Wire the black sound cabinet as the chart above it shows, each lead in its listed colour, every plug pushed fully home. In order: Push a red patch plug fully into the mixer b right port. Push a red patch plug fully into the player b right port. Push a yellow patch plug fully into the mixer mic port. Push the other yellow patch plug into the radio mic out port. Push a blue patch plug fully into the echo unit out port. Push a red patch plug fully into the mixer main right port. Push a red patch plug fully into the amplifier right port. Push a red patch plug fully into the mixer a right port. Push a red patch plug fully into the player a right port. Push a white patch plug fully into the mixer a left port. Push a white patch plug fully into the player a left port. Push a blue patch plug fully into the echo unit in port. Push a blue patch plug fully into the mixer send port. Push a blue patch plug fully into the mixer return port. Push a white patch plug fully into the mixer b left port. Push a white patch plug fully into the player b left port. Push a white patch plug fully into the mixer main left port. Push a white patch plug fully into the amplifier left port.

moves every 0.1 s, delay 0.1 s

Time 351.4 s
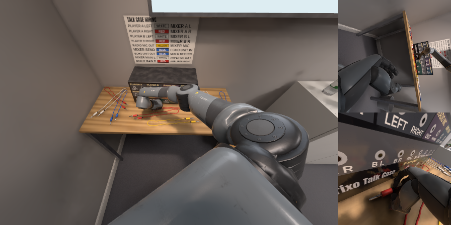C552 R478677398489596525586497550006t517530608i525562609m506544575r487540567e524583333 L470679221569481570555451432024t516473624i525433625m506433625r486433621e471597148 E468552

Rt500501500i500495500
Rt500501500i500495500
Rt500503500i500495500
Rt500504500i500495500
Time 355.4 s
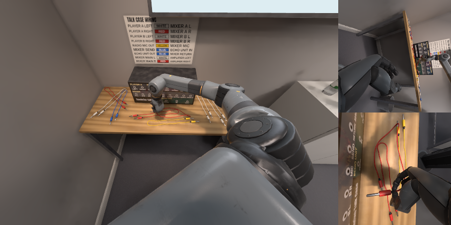C552 R477653379443573537556568452000t517536608i524552609m506544570r487541562e564583334 L470679221569481570555451432024t516473624i525433625m506433625r486433621e471597148 E468552

hold
hold
hold
R500499504498502500500
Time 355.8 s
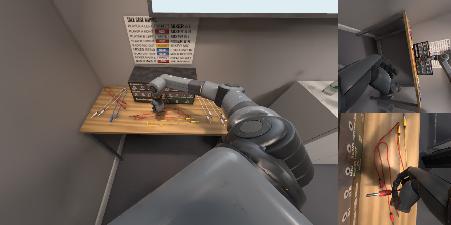C552 R478654379443573537556568452000t517536608i524552609m506544570r487541562e564583334 L470679221569481570555451432024t516473624i525433625m506433625r486433621e471597148 E468552

R500498509496503500500
R500498512495504500500
R500497512494504500500
R500497512496503501500
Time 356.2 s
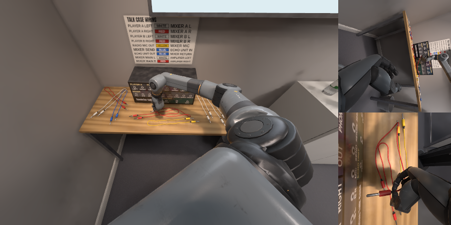C552 R478653383445575535554565446000t517536608i524552609m506544570r487541562e561583335 L470679221569481570555451432024t516473624i525433625m506433625r486433621e471597148 E468552

R501497511498502501500
R501498510
R500499509
R500500508
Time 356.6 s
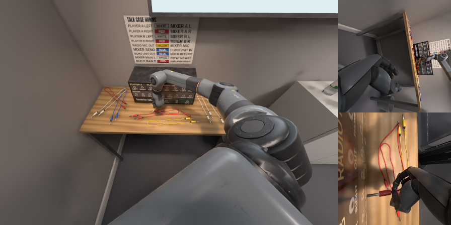C552 R478652388445576534552563442000t517536608i524552609m506544570r487541562e558582336 L470679221569481570555451432024t516473624i525433625m506433625r486433621e471597148 E468552

R500500507
R500500506
R501499504501500499500
hold
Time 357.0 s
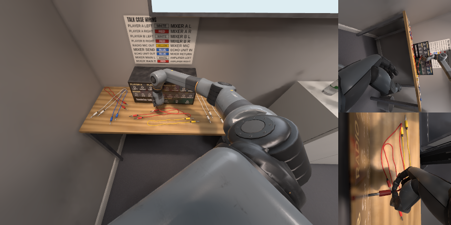C552 R478652390445576534552563442000t517536608i524552609m506544570r487541562e556582336 L470679221569481570555451432024t516473624i525433625m506433625r486433621e471597148 E468552

hold
hold
hold
R500500503
R500500507
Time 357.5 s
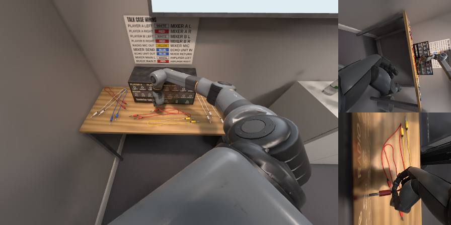C552 R478652391445576535552563443000t517536608i524552609m506544570r487541562e556582336 L470679221569481570555451432024t516473624i525433625m506433625r486433621e471597148 E468552

R500500510
R500500511
R501500512
R501500511t502504498i500495498
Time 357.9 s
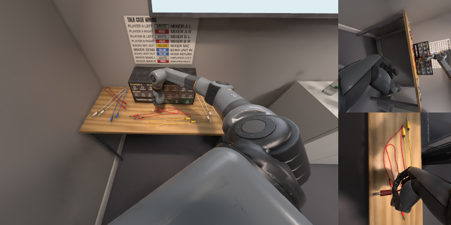C552 R478652394445577534552563443000t516536607i524552609m506544570r487541562e554582337 L470679221569480570555451432024t516473624i525433625m506433625r486433621e471597149 E468552

R500500509
R500500511
R500500512t503505498i500493497m500500499r500500499
R501500513
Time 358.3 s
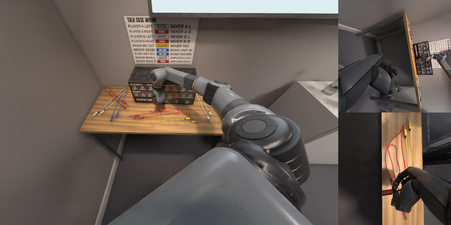C552 R478652396445577534553563443000t515537607i524552609m506544570r487541562e551581338 L470679221569480570555451432024t516473624i525433625m506433625r486433621e471598149 E468552

R501500513t503506497i499492496m500500498r500501498
Rt503507497i499491495m500501498r500501498
R500500508500501501500
R501499508t503508496i499490494m500500498r500500498
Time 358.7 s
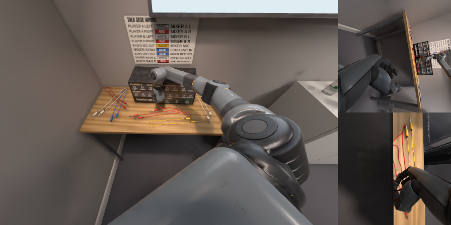C552 R478652398446577534552563443000t515538607i524552609m506544568r487542560e550581337 L470679221569480570555451432024t516473624i525433625m506433625r486433621e471597148 E468552

R501500509
R500500510t504509495i499489493m500500498
R500500511501500500500
R501500511t504510495i499487493m500501498r500501499
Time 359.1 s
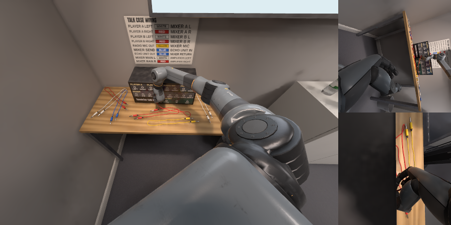C552 R478652399445576534552563442000t515538607i524553609m506544566r487542558e549581338 L470679221569480570555451432024t516473624i525433625m506433625r486433621e471598149 E468552

R501500512
hold
hold
R501501513501501500500
hold
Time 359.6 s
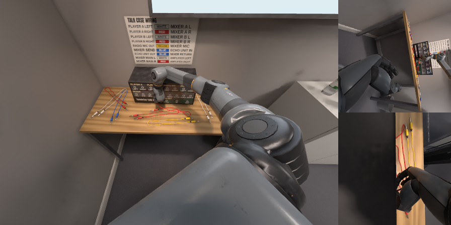C552 R478652400445576534552563442000t515539607i524553609m506545564r486543558e549581339 L470679221569480570555451432024t516473624i525433625m506433625r486433621e471598149 E468552

hold
R502502499t504509495i499487493m500500499r500500499
R503501496t503504497i499493495m500499502r500499501
R502500496t503496500i501505499m500500506r500498506
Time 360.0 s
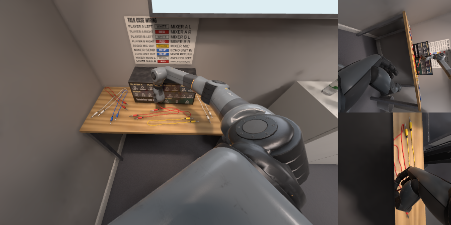C552 R479652399446576536551564442000t515538607i524552609m506545564r486543557e551581338 L470679221569480570555451432024t516473624i525433625m506433625r486433621e471597149 E468552

Rt502490501i501514500m500498509r500499507
Rt502489501i501515500m500500509r500499506
R502498498t501489501i501511501r500499505
R507491495t500496499i500504500
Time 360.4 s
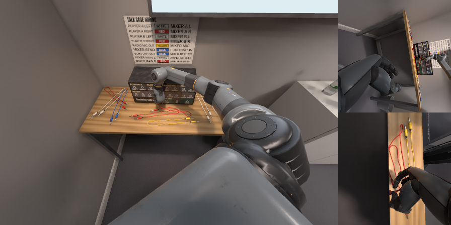C552 R479652397446576535551563442009t517528608i526564608m506544573r487541564e553581337 L470679221569480570555451432024t516473624i525433625m506433625r486433621e471597149 E468552

R514482490500498499500m500500501
R516477481500492495500
R513478471499485490500t500501500
R509481466500479486500
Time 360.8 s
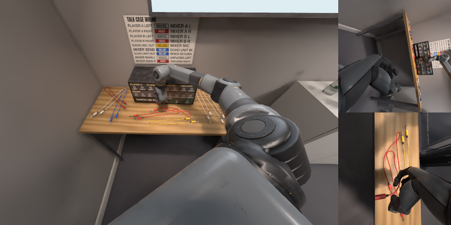C552 R485644390447579531559561447013t517526607i526566609m506544575r487540567e562577337 L470679220569481570555451432024t516473624i525433625m506433625r486433621e471597148 E468552

R505483466501477485500
R503485465502476484500
R502487463503476484500
R500487463505476484500
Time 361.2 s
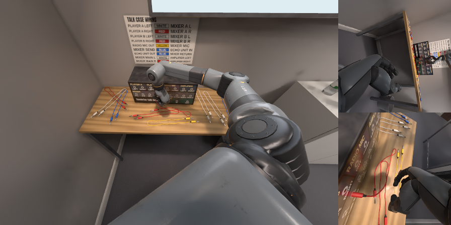C552 R488638375457589517585546473012t517526608i526566609m506544575r487540567e564571338 L470679220569481570555451432024t516473624i525433625m506433625r486433621e471597148 E468552

R497489464506476485500
R494495473507476485500
R493503488508476486500
R494510510509476487500
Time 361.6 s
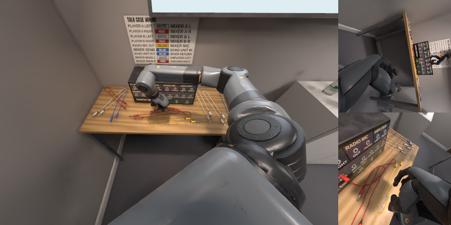C552 R487635362472595514596527510012t517526608i526566609m506544575r487540567e559567341 L470679221569480570555451432024t516473624i525433625m506433625r486433621e471597148 E468552

R497514528511476488500
R499516535512476489500
R500518537512476491500
R499520539510475494500
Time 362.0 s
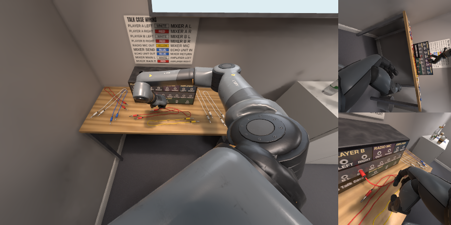C552 R486640371481596520590509542012t517526608i526566609m506544575r487540567e555566341 L470679220569481570555451432024t516473624i525433625m506433625r486433621e471597148 E468552

R499524539507473497500
R500530536504473499500
R501536531501473500500
R501537519500476500500
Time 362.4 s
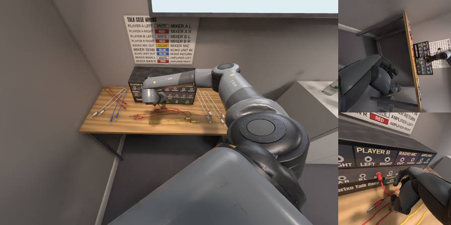C552 R486651388479595523568498574012t517526608i526566609m506544575r487540567e556567341 L470679221569481570555451432024t516473624i525433625m506433625r486433621e471597148 E468552

R500534508501480501500
R500530502501487501500
R500524501500494501500
R500514500
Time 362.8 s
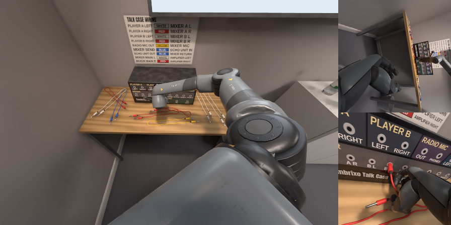C552 R485665393474595516544497590012t517526608i526566609m506544575r487540567e558571340 L470679221569481570555451432024t516473624i525433625m506433625r486433621e471597148 E468552

R500505500500499501500
hold
hold
hold
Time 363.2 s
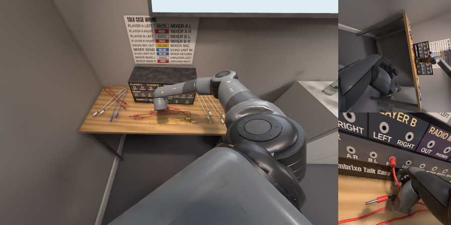C552 R485669393472595515541498591012t517526608i526566609m506544575r487540567e557573339 L470679221569481570555451432024t516473624i525433625m506433625r486433621e471597148 E468552

R499502500
R498504499
R498505499
R498505499
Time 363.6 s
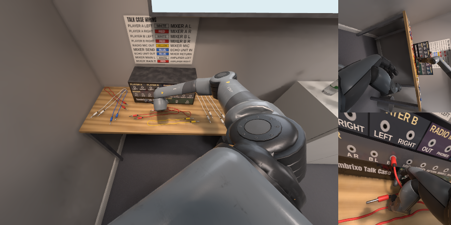C552 R485670392472595515541498591012t517526608i526566609m506544575r487540567e557573339 L470679221569481570555451432024t516473624i525433625m506433625r486433621e471597148 E468552

R498505499499499499500
R498506498
R499505499
R499506499
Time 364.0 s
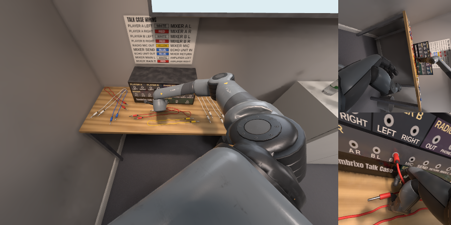C552 R484672392473595514540498591012t517526608i526566609m506544575r487540567e555575339 L470679221569481570555451432024t516473624i525433625m506433625r486433621e471597148 E468552

R499505500
R499506500
R499505500
R500505500
